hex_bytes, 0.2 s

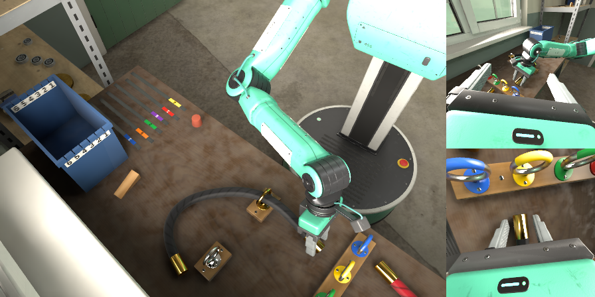R 178 779 227, 4 93 -35, -65 -24 -72, 47. L 423 531 232, -98 17 6, 9 20 98, 110. Camera 805, -5 84 54, 100 6 0

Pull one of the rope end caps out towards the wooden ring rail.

7F48156C9800800800877800800800800800800000
